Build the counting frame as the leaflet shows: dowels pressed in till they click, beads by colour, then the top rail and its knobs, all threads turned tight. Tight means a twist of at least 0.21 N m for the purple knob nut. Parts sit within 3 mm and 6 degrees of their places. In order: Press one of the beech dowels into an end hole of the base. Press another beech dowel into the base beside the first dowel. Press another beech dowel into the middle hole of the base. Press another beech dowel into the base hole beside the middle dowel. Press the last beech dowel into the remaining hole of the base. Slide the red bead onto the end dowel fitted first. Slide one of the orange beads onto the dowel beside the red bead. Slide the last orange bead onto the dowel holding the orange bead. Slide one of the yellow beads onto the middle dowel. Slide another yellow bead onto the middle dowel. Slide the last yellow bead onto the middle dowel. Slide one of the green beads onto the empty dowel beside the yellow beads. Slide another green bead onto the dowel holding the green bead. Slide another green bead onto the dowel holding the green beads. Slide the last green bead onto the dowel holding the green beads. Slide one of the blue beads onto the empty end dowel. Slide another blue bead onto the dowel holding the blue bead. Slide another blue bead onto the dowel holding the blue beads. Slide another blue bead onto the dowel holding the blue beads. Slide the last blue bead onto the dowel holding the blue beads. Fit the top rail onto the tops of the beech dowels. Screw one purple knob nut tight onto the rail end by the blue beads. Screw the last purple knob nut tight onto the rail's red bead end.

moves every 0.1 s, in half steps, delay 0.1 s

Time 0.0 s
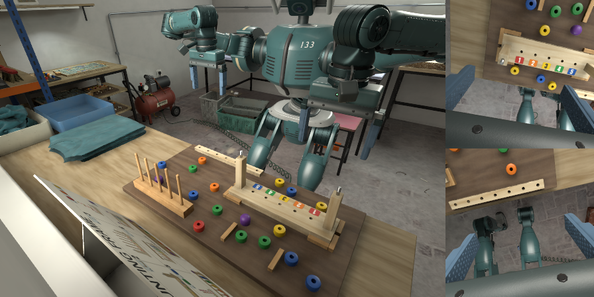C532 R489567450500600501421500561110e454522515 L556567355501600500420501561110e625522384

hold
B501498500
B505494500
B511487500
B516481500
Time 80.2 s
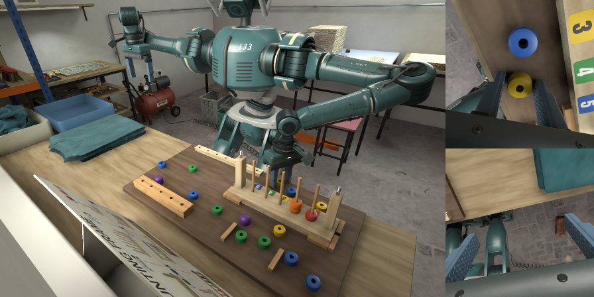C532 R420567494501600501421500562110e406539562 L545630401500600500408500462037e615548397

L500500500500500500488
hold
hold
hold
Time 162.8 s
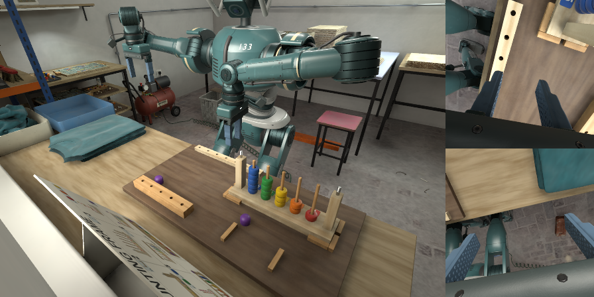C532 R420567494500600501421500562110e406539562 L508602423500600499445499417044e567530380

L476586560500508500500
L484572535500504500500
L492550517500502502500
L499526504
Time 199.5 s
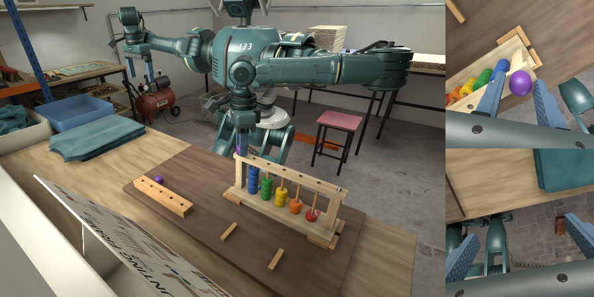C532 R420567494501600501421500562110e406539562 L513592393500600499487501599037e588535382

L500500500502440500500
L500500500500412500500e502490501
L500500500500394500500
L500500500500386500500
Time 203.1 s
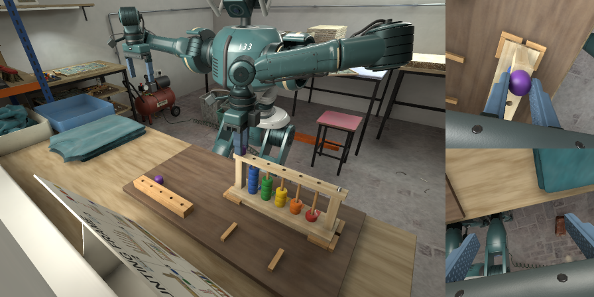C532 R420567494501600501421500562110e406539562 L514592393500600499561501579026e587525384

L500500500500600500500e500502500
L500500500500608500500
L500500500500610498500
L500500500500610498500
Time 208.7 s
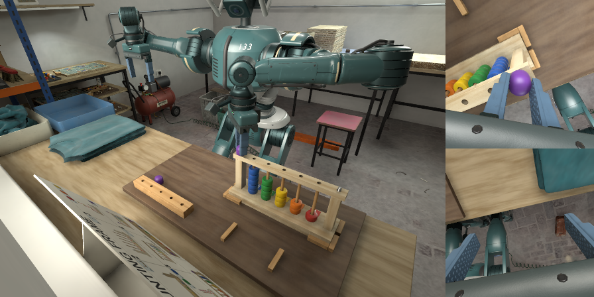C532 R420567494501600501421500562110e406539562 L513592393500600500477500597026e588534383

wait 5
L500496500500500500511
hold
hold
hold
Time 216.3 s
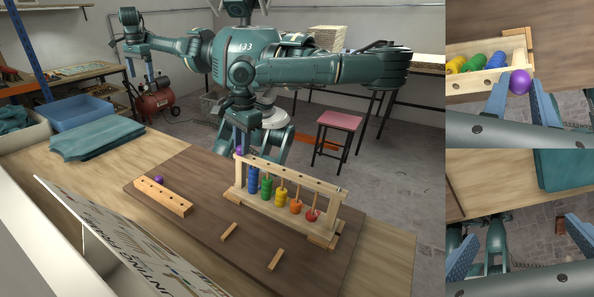C532 R420567494501600501421500562110e406539562 L513592394500600500453500588027e588534383

L500498498498530500500
L500498498498530500500
L500498498498528500500
L500498498498518500500
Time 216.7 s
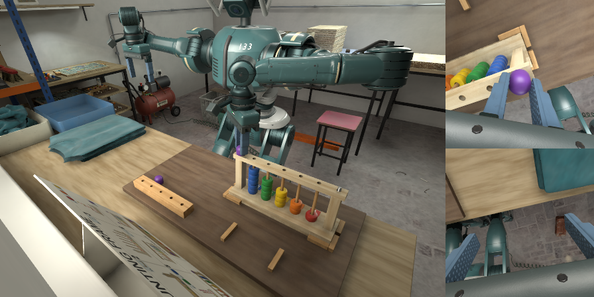C532 R420567494501600501421500562110e406539562 L513592394500600500474500596027e588535382

hold
hold
L500498500498500499511
hold
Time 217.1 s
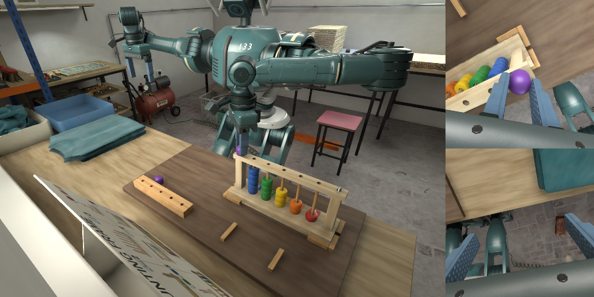C532 R420567494501600501421500562110e406539562 L513592393500600500479500598028e588535382

L500500500
hold
L500502500500496500500
L500502500500470500500
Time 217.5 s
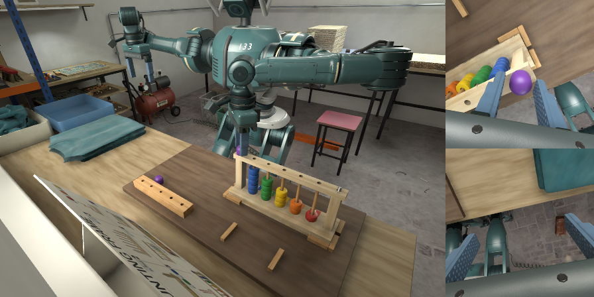C532 R420567494501600501421500562110e406539562 L513592393500600499478501597038e587535382

L500500500500440500500e502490501
L500500502500414500500
L500500502500398502500
L500500500500390502500
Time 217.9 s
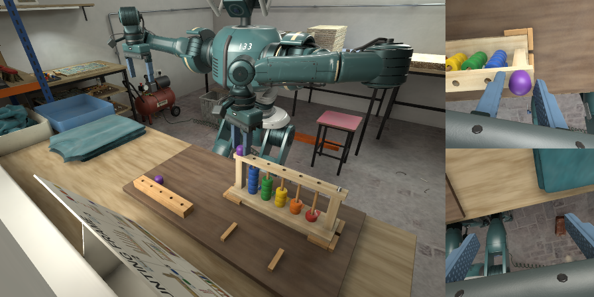C532 R420567494501600501421500562110e406539562 L513592394500600499428501570038e588534383

L500500498500388500500e502490501
L500500500502388500500
L500500500500388500500
L500500500500388500500
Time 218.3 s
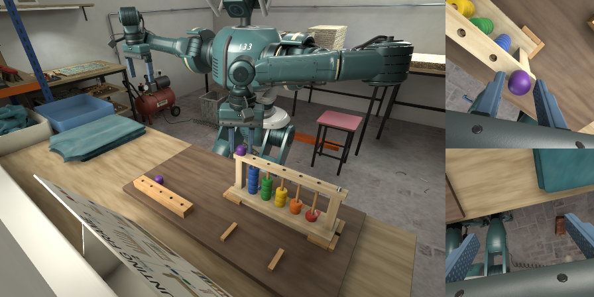C532 R420567494501600501421500562110e406539562 L513592393500600500400500505038e588532383

L500500500500388500500e498494500
L500500500500386500500
L500500500500388500500e500490502
L500500500500388502500
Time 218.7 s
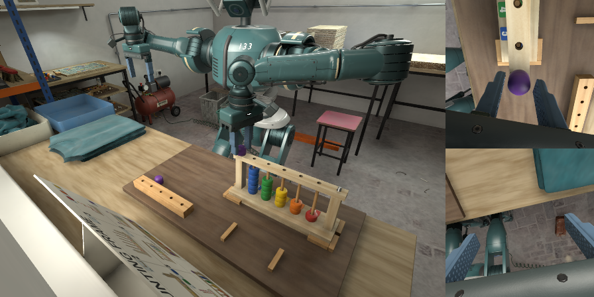C532 R420567494501600501421500562110e406539562 L513592393501600500436500423038e587531383

L500498500500390502500
L500500500500404500500e500490502
L500500500500422500479
L500500500500454500500
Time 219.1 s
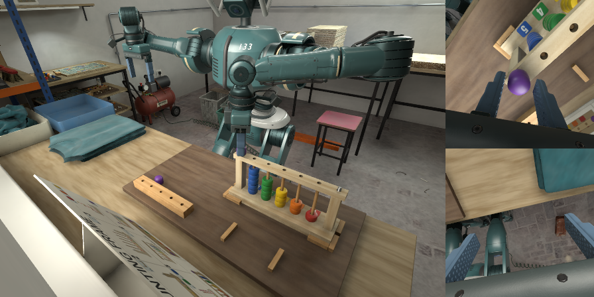C532 R420567494501600501421500562110e406539562 L513592393500600499500499400032e587530383

hold
hold
hold
hold
L500500500500526500500
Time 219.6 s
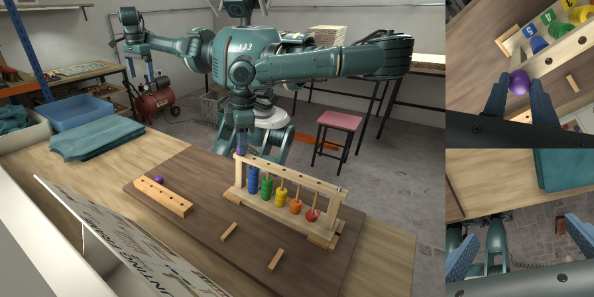C532 R420567494501600501421500562110e406539562 L513592394500600499508499400027e588530383

L500500500500552500500
L500500498500576500500
L500500500500492500500
hold
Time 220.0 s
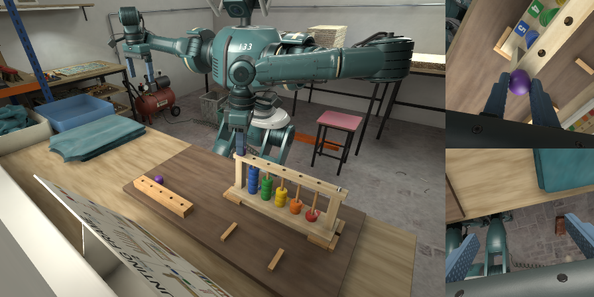C532 R420567494501600501421500562110e406539562 L513592394500600500483500401026e588531383

hold
hold
hold
L500500500500516500500
L500500500500530500500e498498500
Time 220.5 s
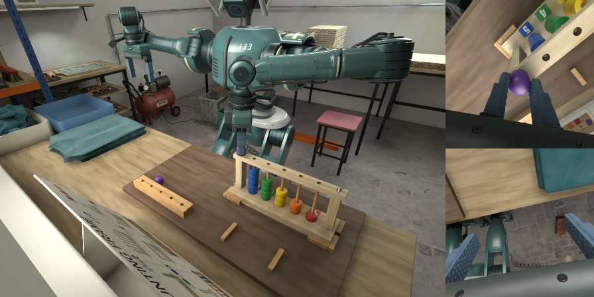C532 R420567494501600501421500562110e406539562 L513592394500600499492499400026e588531383

L500500500500524500500
hold
L500500500500504500500
hold
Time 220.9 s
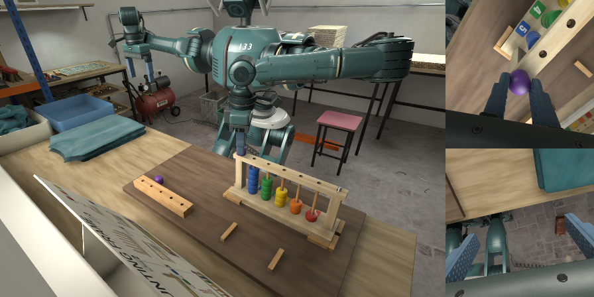C532 R420567494501600501421500562110e406539562 L513592394500600500480500402026e588531383

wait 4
L500502500
hold
hold
L500502500500508500500
L500502500500514500500
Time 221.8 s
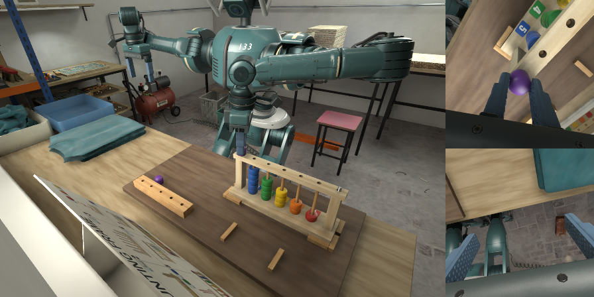C532 R420567494501600501421500562110e406539562 L513592394500600500478500403026e588531383

L500502500500512500500
hold
hold
L500502500500502500518
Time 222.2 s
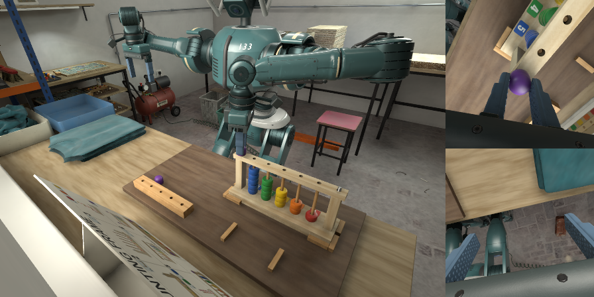C532 R420567494501600501421500562110e406539562 L513592394500600500474500404026e588531383

hold
hold
hold
hold
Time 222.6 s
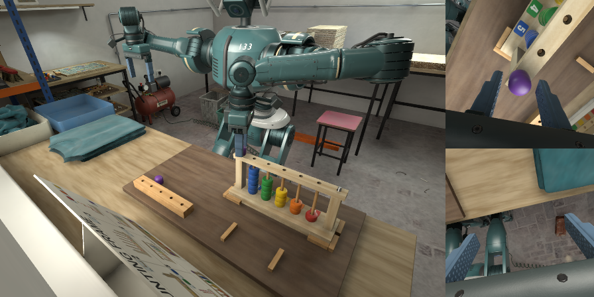C532 R420567494501600501421500562110e406539562 L513592394500600500473500404044e588531383

hold
L490496502500494500500
L476494504500488498500
L455502509500478498500
L436518514500468500500
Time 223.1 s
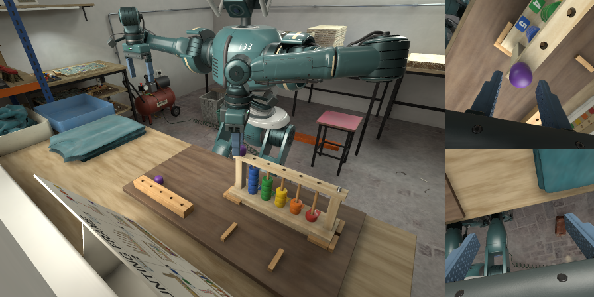C532 R420567494501600501421500562110e406539562 L508592395501600499481500402044e582530382

L421530516500460500500e413492489
L415536515500456500500e405494493
L414540518500456502500e404506497
L416542517500456502500e408512503
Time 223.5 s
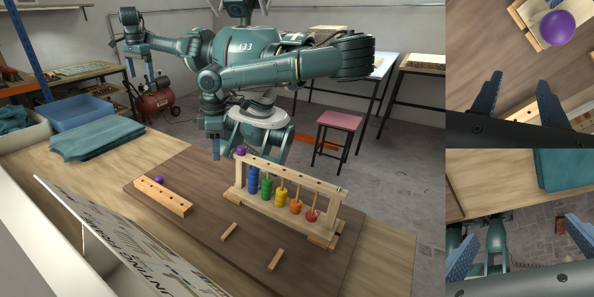C532 R420567494500600501421500562110e406539562 L491599398501600499512499401044e562529380

L416544517500456500500
L414542518498456500500
L414542518499456502500
L416544517500456502500
